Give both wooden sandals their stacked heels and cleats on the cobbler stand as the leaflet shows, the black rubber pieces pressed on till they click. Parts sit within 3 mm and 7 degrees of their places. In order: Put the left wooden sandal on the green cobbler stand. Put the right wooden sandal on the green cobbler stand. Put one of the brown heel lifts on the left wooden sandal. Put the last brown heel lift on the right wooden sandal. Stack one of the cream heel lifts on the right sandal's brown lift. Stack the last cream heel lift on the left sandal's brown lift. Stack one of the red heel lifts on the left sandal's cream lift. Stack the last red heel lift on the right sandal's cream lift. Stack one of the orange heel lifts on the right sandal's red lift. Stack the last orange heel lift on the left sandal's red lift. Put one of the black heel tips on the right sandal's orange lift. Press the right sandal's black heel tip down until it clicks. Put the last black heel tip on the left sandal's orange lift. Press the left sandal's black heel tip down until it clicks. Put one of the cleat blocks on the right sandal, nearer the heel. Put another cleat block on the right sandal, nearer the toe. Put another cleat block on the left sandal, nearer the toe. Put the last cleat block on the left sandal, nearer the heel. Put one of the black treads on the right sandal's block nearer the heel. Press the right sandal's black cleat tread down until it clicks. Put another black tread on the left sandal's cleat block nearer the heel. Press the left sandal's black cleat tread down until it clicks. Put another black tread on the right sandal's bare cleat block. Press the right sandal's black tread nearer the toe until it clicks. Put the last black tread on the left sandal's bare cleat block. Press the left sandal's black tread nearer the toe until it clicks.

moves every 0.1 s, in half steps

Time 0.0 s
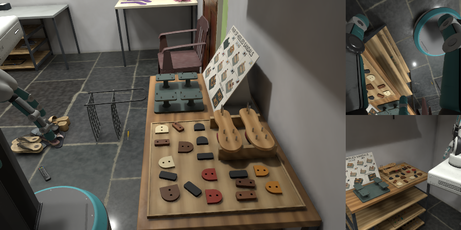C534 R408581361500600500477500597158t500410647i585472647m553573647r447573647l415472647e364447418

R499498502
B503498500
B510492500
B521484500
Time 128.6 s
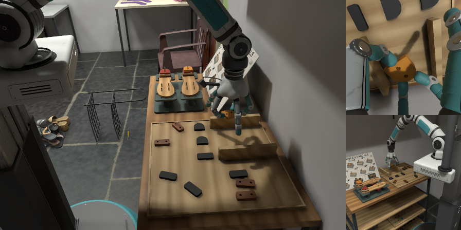C534 R543628442500600500591500542038t500471632i593470643m516521632r485521632l406469643e472492433

R438484605500466500500
R438486608502466501500
R439486606502466501500
R439488606502466501500
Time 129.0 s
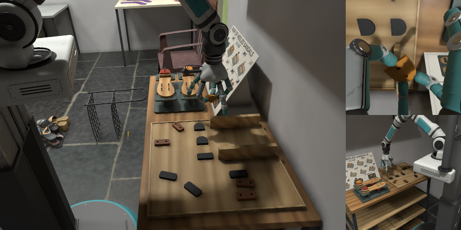C534 R530625465500600500577500564038t500471632i593470643m516521632r485521632l406469643e465486445

R438490605502466501500
R438492605502466501500
R439492606500466500500
R438494608500466500500
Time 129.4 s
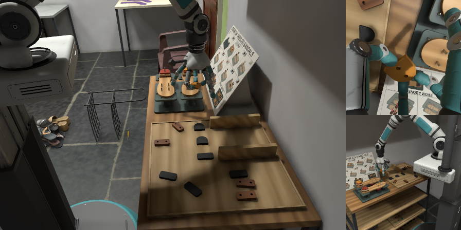C534 R517624489500600499558500581038t500471632i593470643m516521632r485521632l406469643e458484457

R437496607502466501500
R438498605502466501500
R440498604502466501500
R439500606502466501500
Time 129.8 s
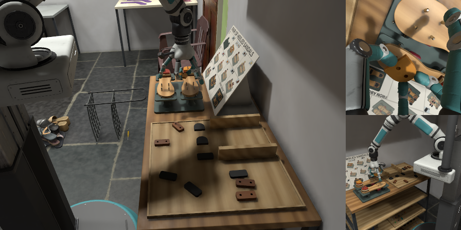C534 R504624512500600499536500593038t500471632i593470643m516521632r485521632l406469643e452485468

R439500606502466501500
R438504605502466501500
R441506600502468501500
R446510591500470500500
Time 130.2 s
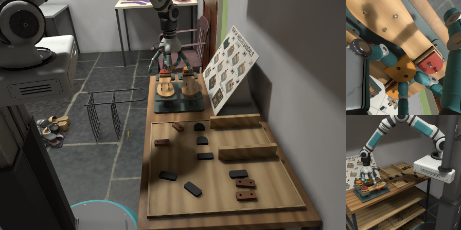C534 R494624533500600500514500599038t500471632i593470643m516521632r485521632l406469643e445490480

R457512572500476500500
R470514547502484501500
R483512525503492499500
hold
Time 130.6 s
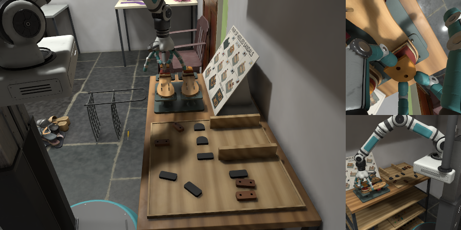C534 R486628547500600499499501600038t500471632i593470643m516521632r485521632l406469643e442495486

hold
R499496497502500501500
hold
R499498497
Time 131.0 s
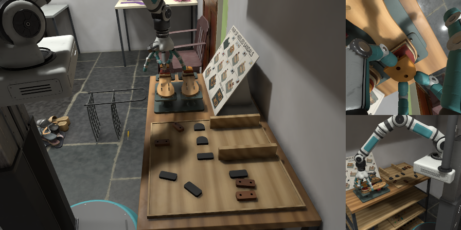C534 R485628548500600500498500600038t500471632i593470643m516521632r485521632l406469643e442495486

R498502496
R499508495r502496499l501500500
R499514495
R499514497
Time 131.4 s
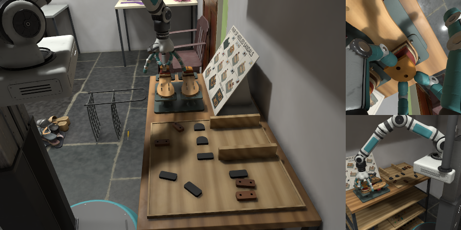C534 R485630547500600500498500600037t500471632i593470643m516521632r484520633l407470643e443497487

R498510499
hold
hold
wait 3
R499500495
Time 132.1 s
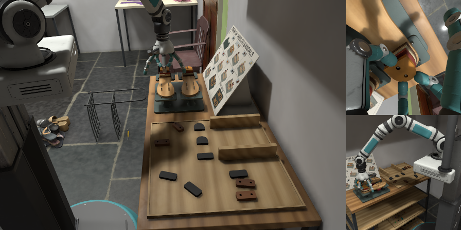C534 R485632547500600500498500600037t500471632i593470643m516520632r484520633l407469643e443498487

hold
R499498495
hold
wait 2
R499504497t500502499r502496497
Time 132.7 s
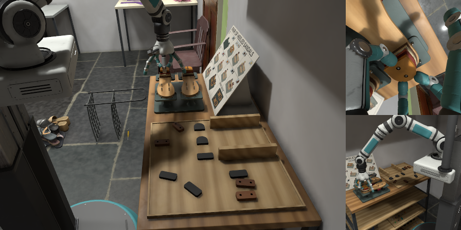C534 R485632547500600500498500600037t500471632i593470643m516521632r484520633l407469643e443497487

R499510497
R499508497
R498502496
hold
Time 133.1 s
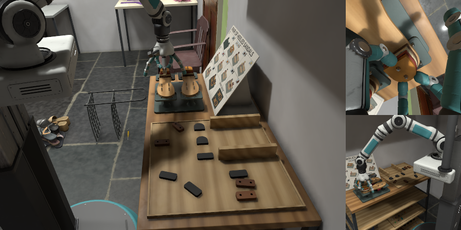C534 R485633547500600500499500600037t500471632i593470643m516520632r485520632l407469643e443499487

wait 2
Rt500501500m499499500r501499499
Rt500500501m500499500r500499500
Rt500499500m500501500r500501500
Rm501501500r499501500
Rt500498500m501501500
Rt500498500m501501500r499501500
Rt500497501m503504500r497503500
Rr497504500
Rt500499500m503504501r498502500
